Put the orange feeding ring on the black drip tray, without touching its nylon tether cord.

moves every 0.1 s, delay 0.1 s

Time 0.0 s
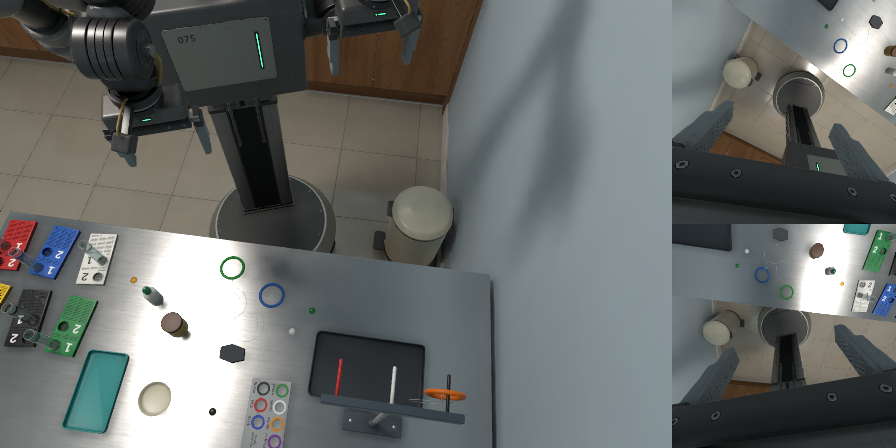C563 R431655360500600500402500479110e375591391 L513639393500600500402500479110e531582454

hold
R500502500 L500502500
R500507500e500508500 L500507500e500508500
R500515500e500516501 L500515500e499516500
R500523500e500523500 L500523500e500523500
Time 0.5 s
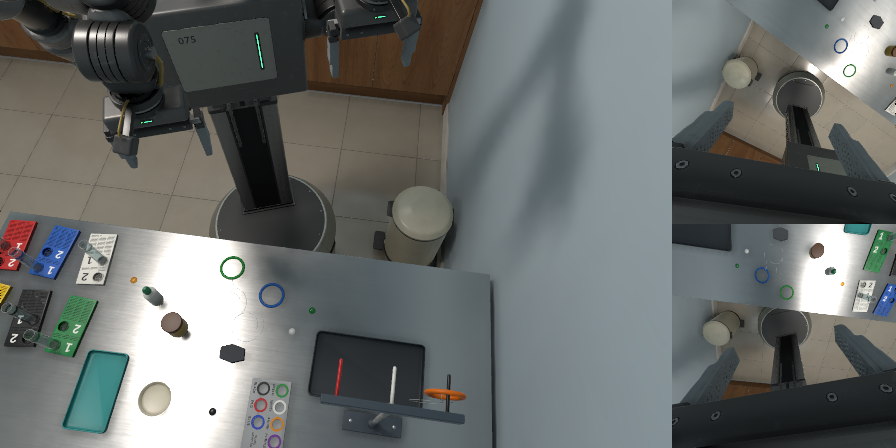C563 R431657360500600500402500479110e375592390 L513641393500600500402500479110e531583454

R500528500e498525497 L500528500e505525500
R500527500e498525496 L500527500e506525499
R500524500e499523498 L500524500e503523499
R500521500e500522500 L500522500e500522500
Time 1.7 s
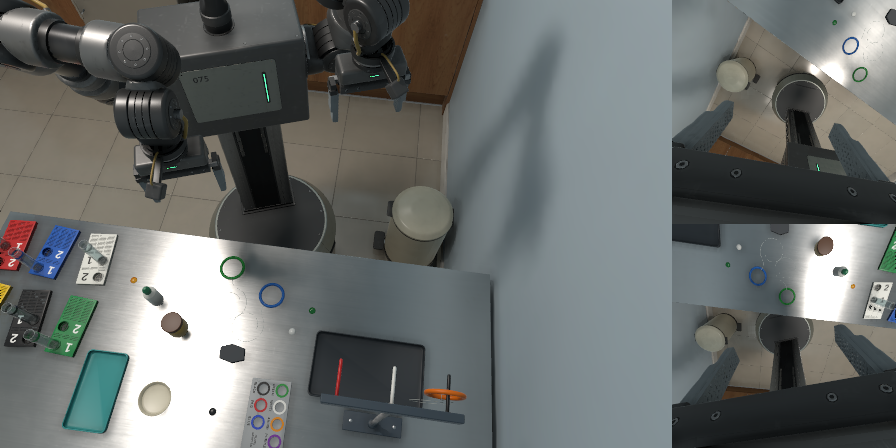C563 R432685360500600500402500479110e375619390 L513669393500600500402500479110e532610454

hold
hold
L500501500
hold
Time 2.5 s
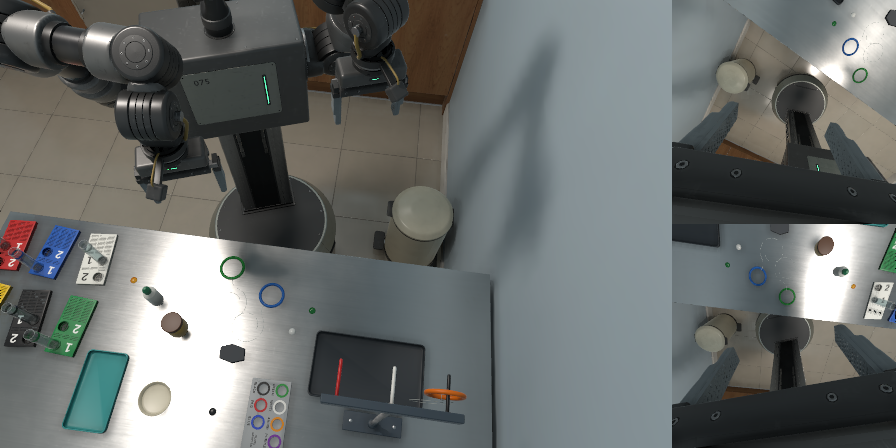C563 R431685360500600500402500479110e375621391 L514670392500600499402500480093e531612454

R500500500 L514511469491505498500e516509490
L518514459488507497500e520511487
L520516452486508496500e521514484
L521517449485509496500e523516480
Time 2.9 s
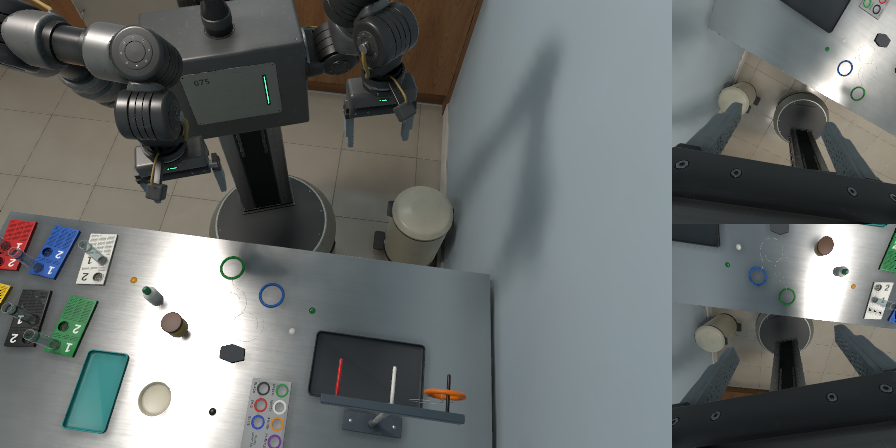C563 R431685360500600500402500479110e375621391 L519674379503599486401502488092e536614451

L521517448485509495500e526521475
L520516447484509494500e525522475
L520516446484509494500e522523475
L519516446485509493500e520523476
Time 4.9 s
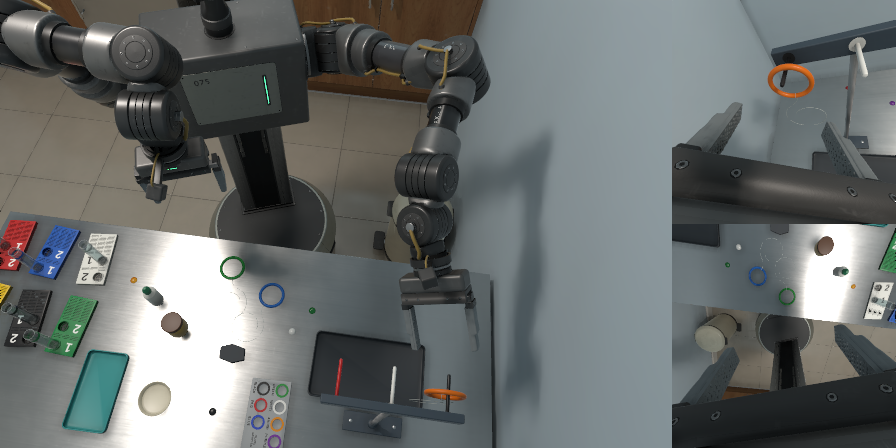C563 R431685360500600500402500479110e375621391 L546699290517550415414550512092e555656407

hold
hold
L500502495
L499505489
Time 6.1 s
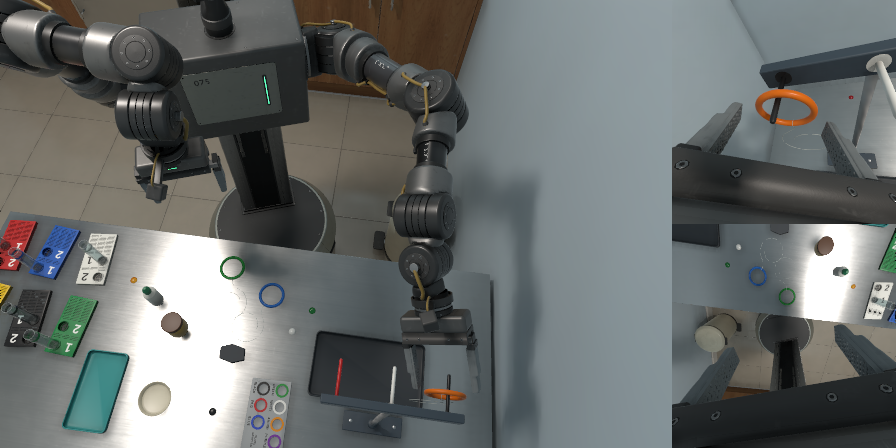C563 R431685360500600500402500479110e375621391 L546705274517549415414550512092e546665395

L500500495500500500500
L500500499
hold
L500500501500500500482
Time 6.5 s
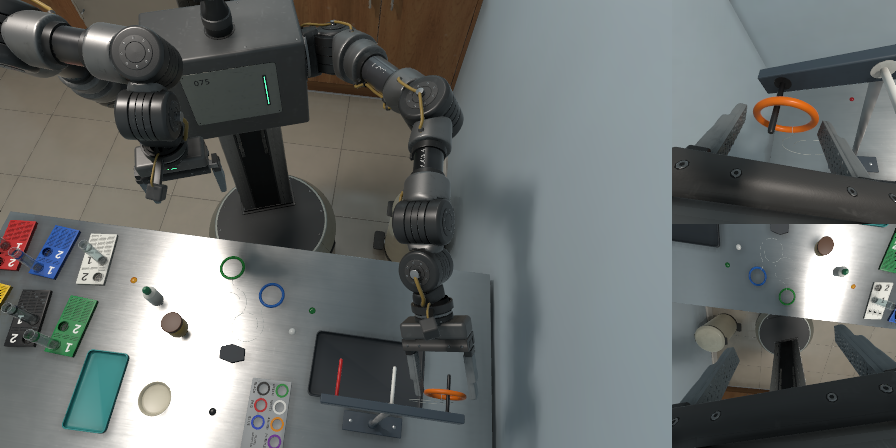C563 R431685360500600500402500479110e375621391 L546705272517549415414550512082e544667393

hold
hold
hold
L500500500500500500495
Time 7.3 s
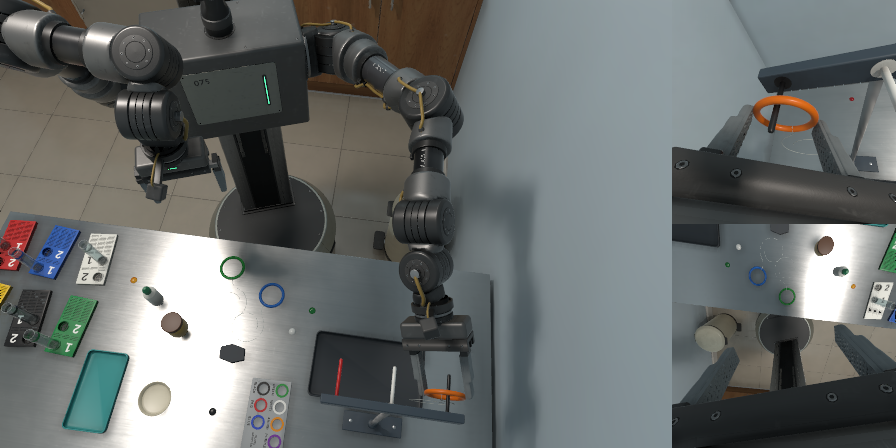C563 R431685360500600500402500479110e375621391 L546705272517549415414550512068e544667393

hold
hold
hold
hold
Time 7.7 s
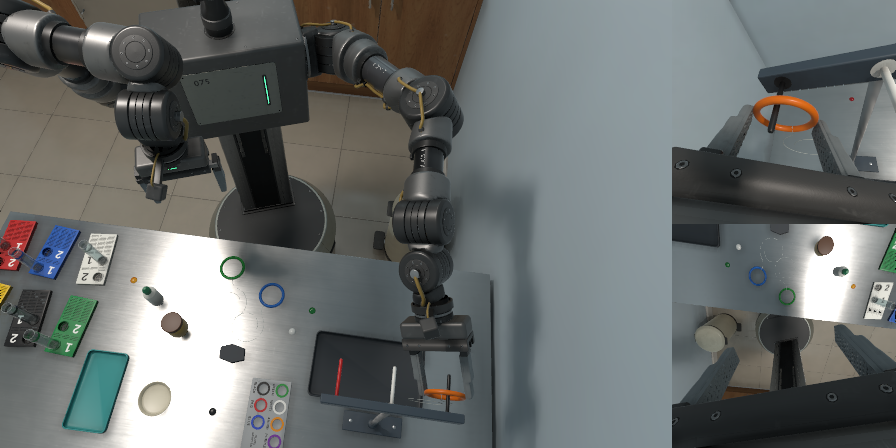C563 R431685360500600500402500479110e375621391 L546705272517549415414550512068e544667393

L500496501
L500493502
L501490506e502490506
L502490512
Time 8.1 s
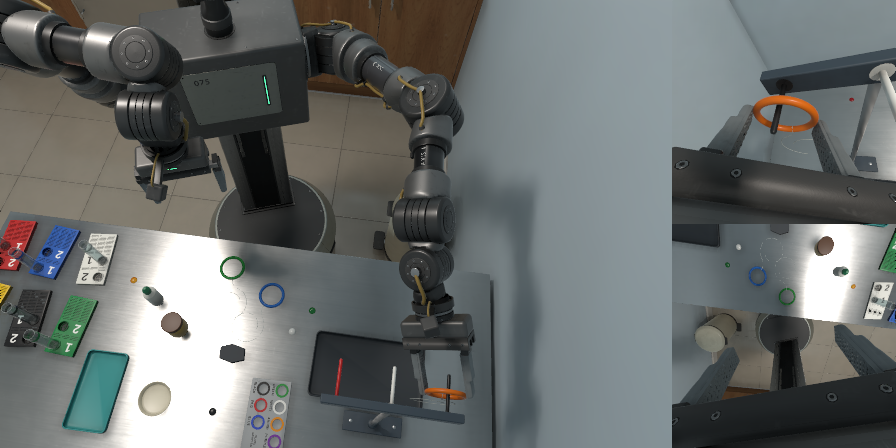C563 R431685360500600500402500479110e375621391 L546704273517549415414550512068e544666394

L502491519
L503495524
L504503526501501499500
L504512526503503497500
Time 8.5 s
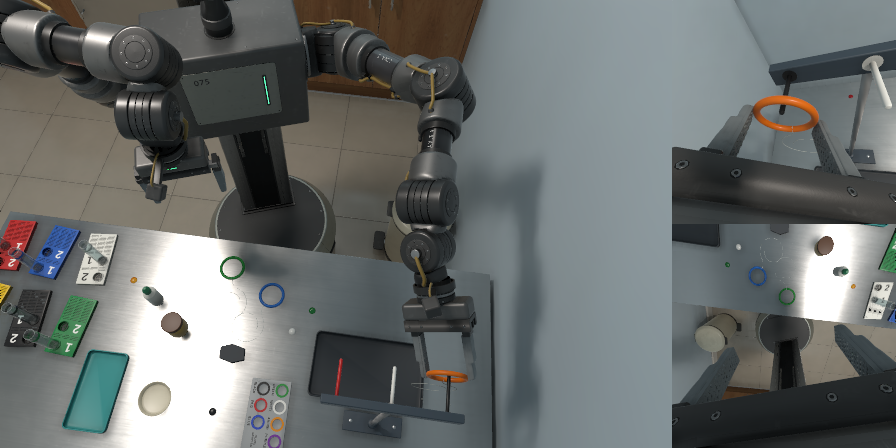C563 R431685360500600500402500479110e375621391 L547701281517549415414550512068e549662399

L503524521505506494500
L503534517507508491500
L502543510509510489500
L502549506510511488500e506520494
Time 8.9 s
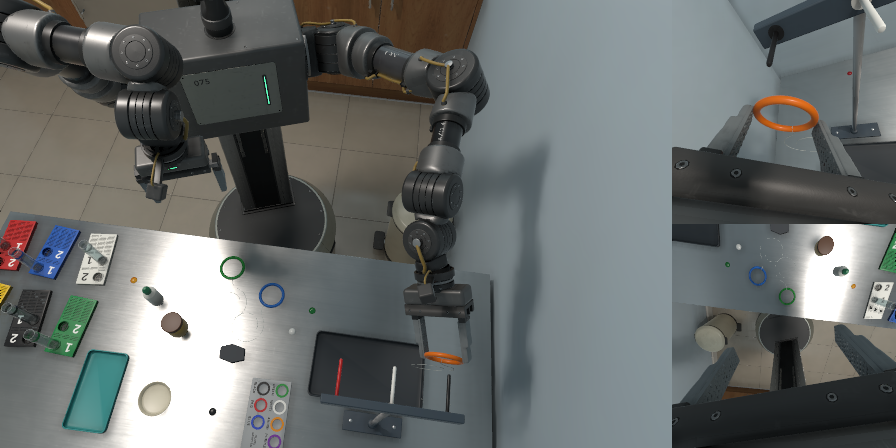C563 R431685360500600500402500479110e375621391 L548711289515554417421557523068e556662405

L500552504510512487500e505526491
L499551504510512487500e502524490
L497549504510512487500e497520489
L495547504510512487500e495522487
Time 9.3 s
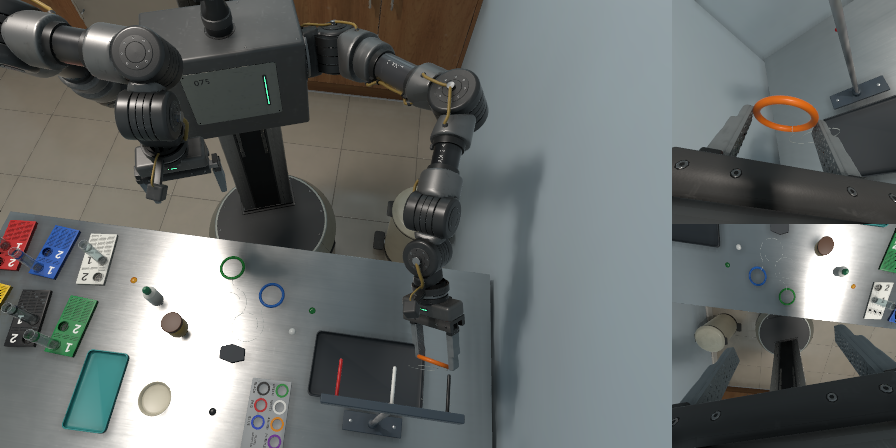C563 R432685360500600500402500479110e375621391 L548732290512563423438565543068e558671402

L493545504510512486500e493522487
L492543504510511486500e491521487
L490540504510511486500e488518486
L487537504510512487500
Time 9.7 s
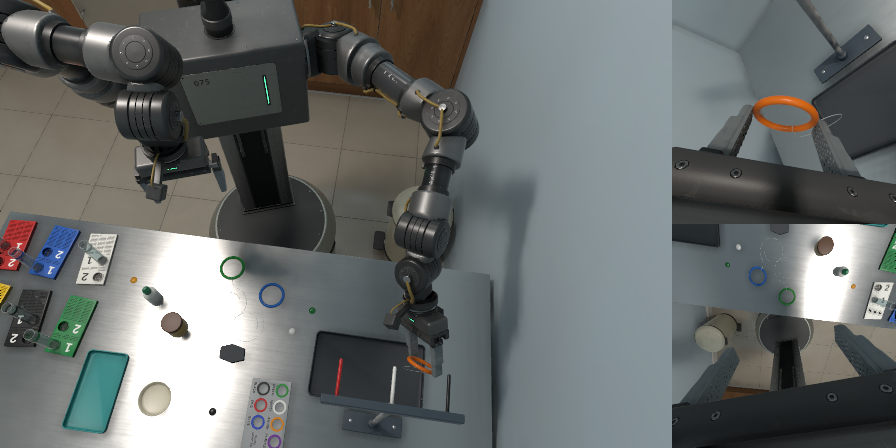C563 R431685360500600500402500479110e375621391 L545750292513571431459568561068e556679397

L484533504510512487500
L481531504510512487500e479513483
L477527503510511486500e476513484
L475525504510511486500
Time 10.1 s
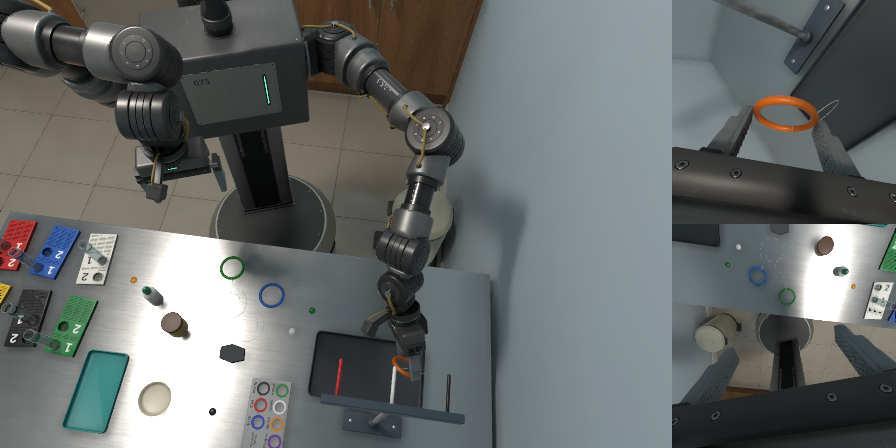C563 R431685360500600500402500479110e375621391 L539763293515577439483563575068e549685391

L473521503510511486500e470511483
L472519504510512487500e470510484
L472517503510512487500e466509484
L472517503510512486500e464511485
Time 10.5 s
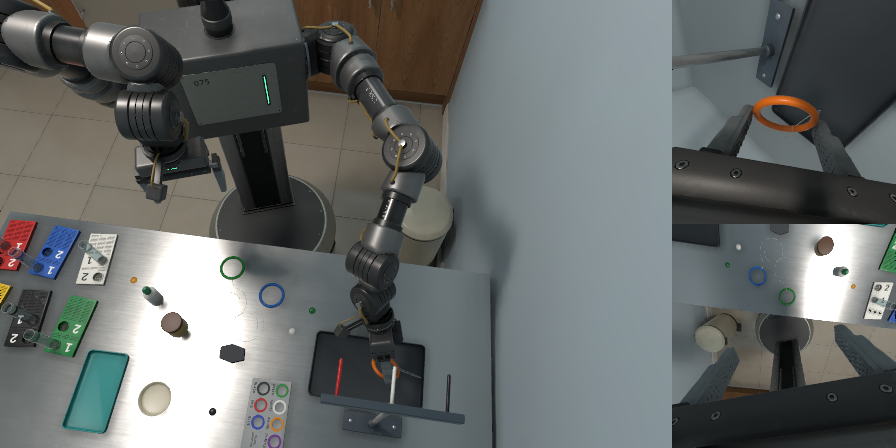C563 R431685360500600500402500479110e375621391 L528772295521582447507553584068e538689384

L473516504510511486500e463513486
L474516504510511487500e463513488
L477517503510511487500e463517490
L479518503510512486500e462520491
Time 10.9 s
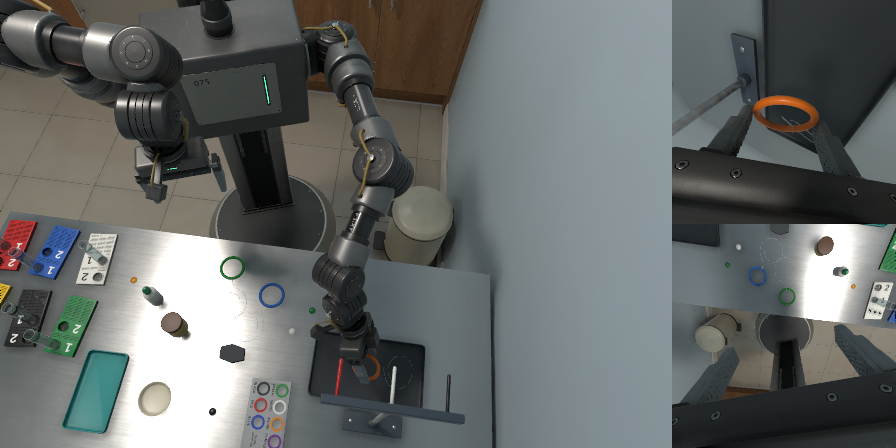C563 R431686360500600500402500479110e375621391 L518778296529584454529538588068e523694379

L482519503510512486500e462523494
L484520504510512487500e463524495
L486519503510511488500e462525498
L488517503508509488500e462525500
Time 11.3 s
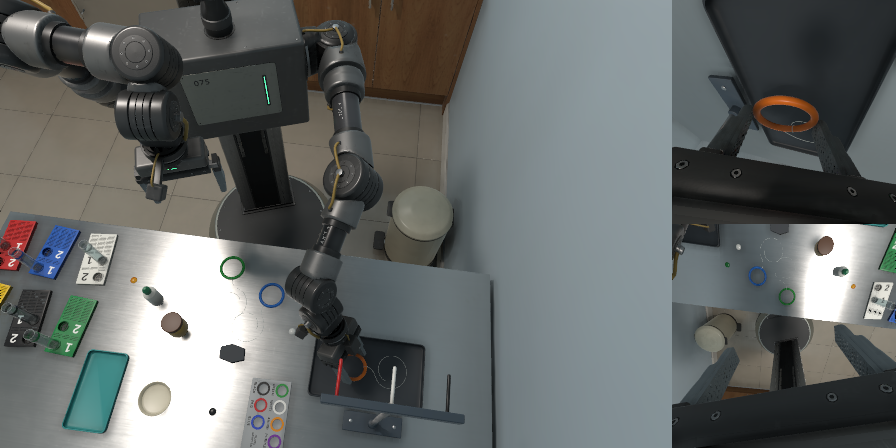C563 R431685360500600500402500479110e375621391 L510786297537584461549518585068e508703376

L490515503507508490500e467524502
L492512502505507492500e473520502
L495508501504505494500e479515504
L497505501502503496500e485511502
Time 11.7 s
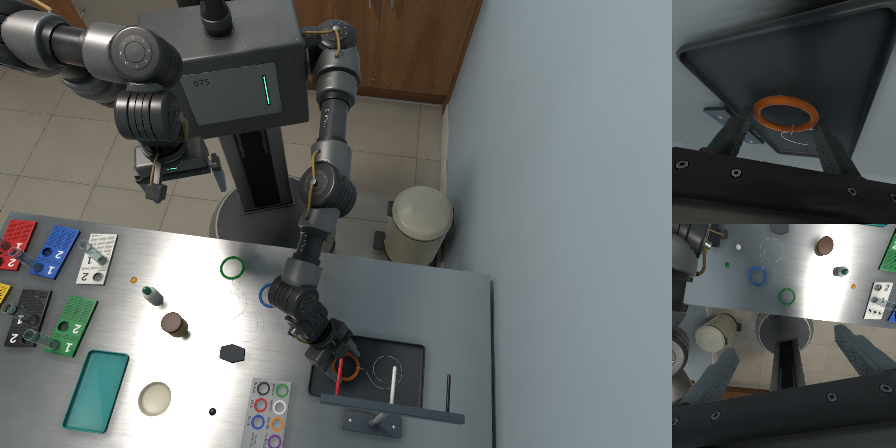C563 R431685360500600500402500479110e375621391 L507792298544583464560503580068e495712377

L499503501501501498500
hold
hold
hold
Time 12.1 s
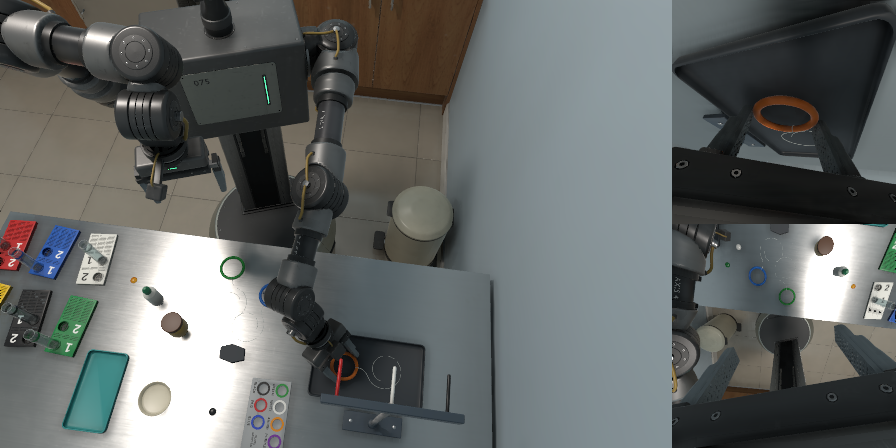C563 R431685360500600500402500479110e375621391 L506793298545582465561500579068e491715377

L500502500
L500505500
L500507500
L500505500
L500503500
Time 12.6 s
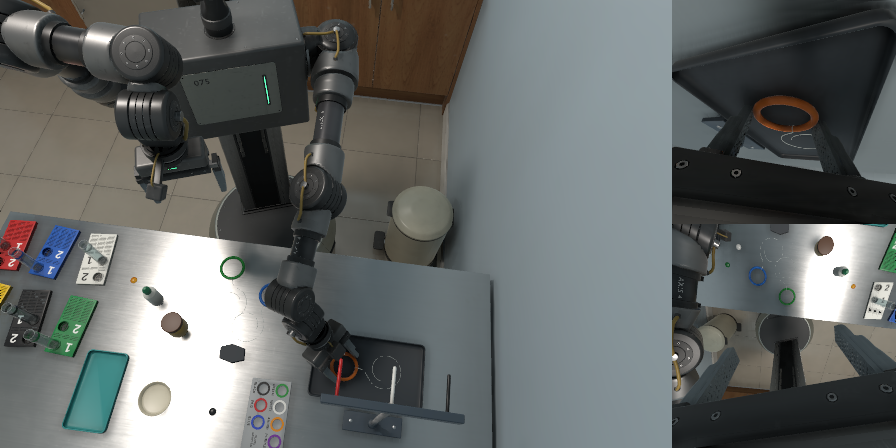C563 R431685360500600500402500479110e375621391 L506794298545582465561500579068e489717378

hold
hold
hold
L499500500500501500512
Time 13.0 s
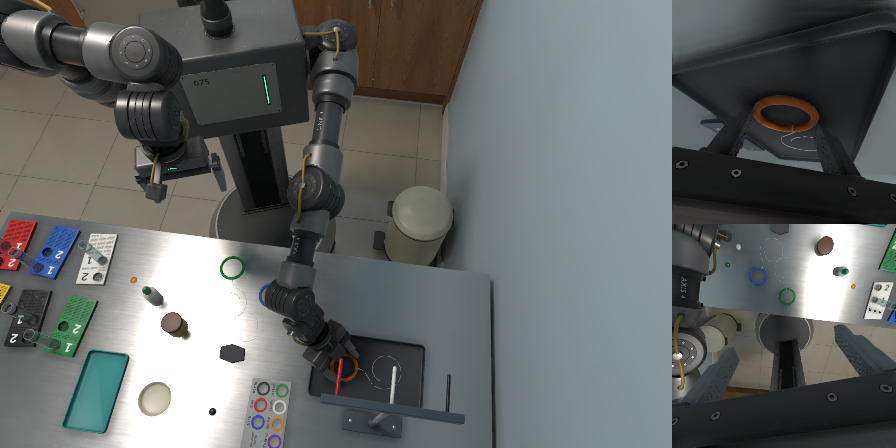C563 R431685360500600500402500479110e375621391 L506795298545582465561500579068e489718378

hold
L500500500500500500500
hold
L500497501500500500520
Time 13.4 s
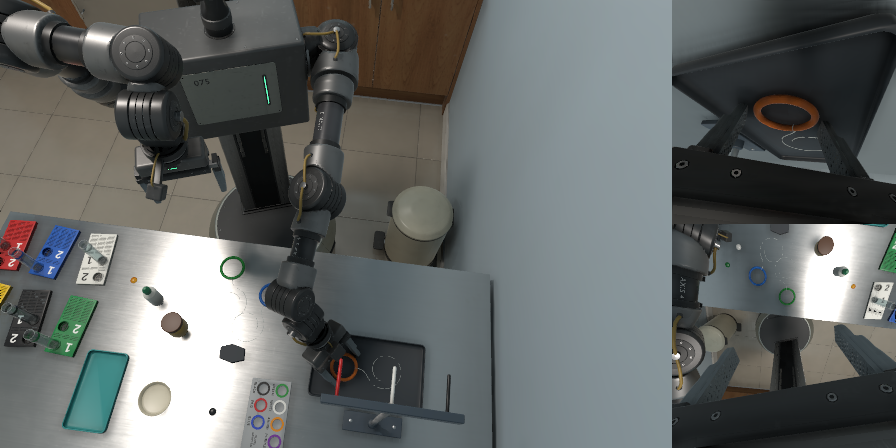C563 R431685360500600500402500479110e375621391 L506795298545582465561500579080e489717378

L500492501
L500482504
L500473509
L498465517
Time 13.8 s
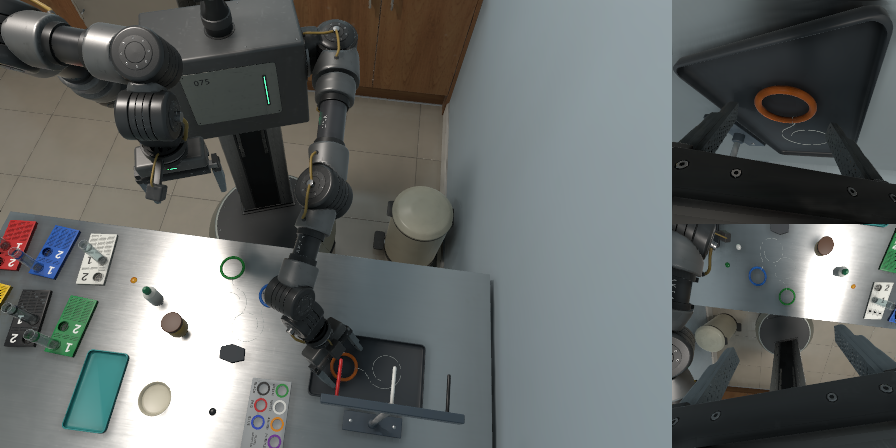C563 R431685360500600500402500479110e375621391 L506791299545582464562500579100e493713377

L496461526
L495461531e532459501
L496467531e523458504
L497476527e512463504
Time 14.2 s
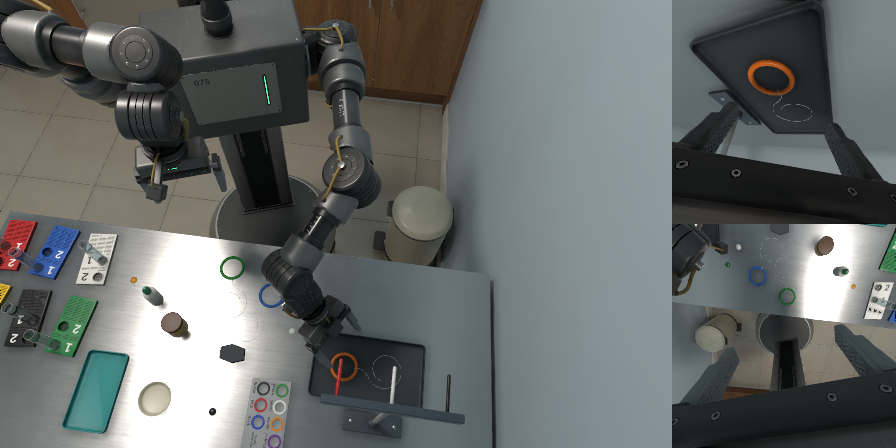C563 R431685360500600500402500479110e375621391 L504776309545582464562501579100e508698376

L498485521e505471504
L499491513e499481502
hold
hold
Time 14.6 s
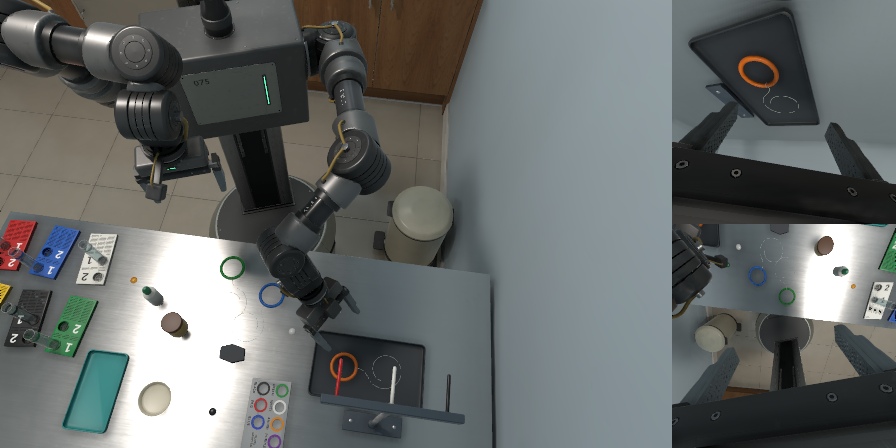C563 R431685360500600500402500479110e375621391 L504770316545582464562501579100e511686377

L500501501
hold
hold
hold
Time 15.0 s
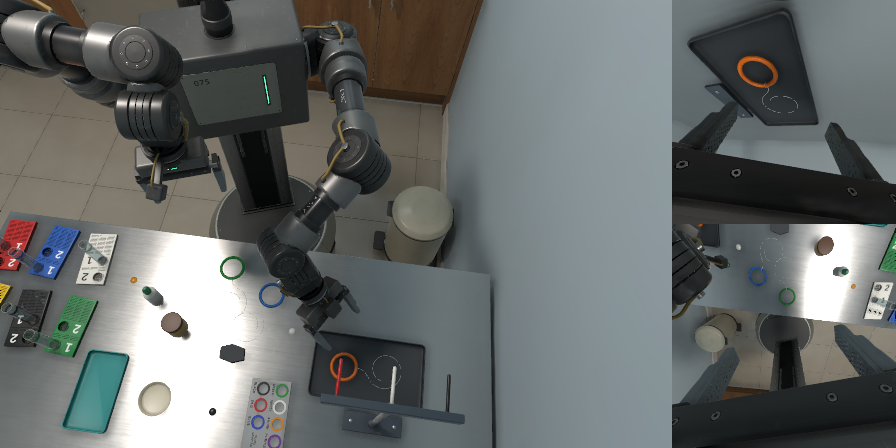C563 R431685360500600500402500479110e375621391 L504770317545582464562500579100e511685377

hold
hold
hold
hold
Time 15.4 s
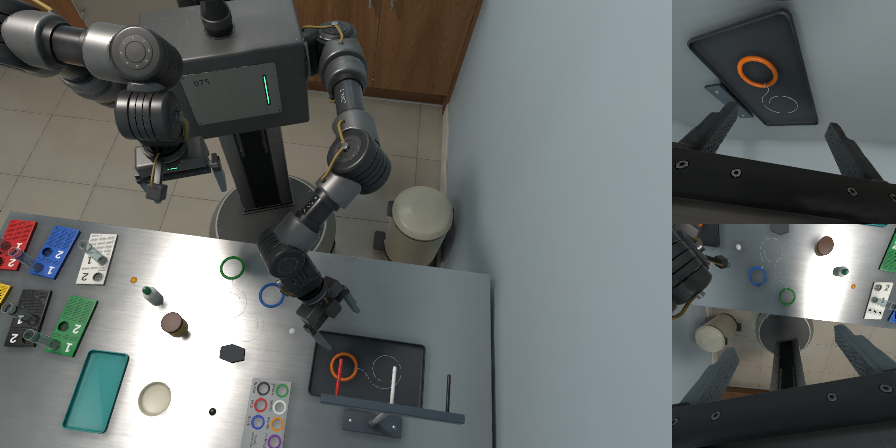C563 R431685360500600500402500479110e375621391 L504770317545582465562500579100e511686377

hold
hold
hold
hold
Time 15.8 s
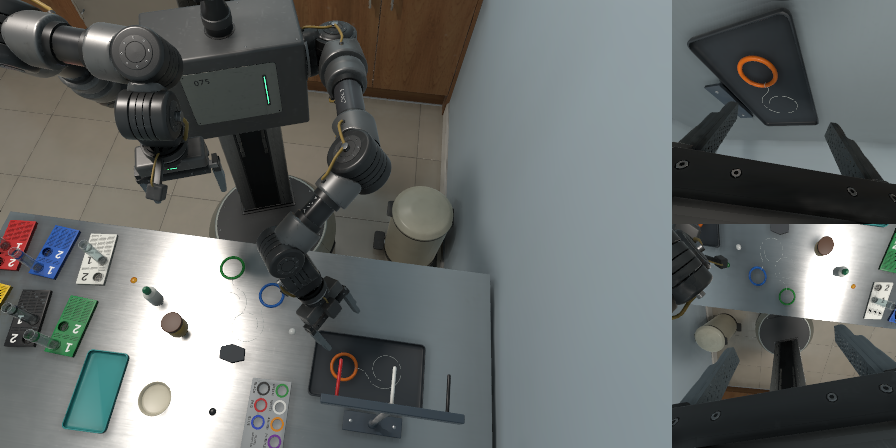C563 R431685360500600500402500479110e375621391 L504770317545582465562500579100e511686377

done
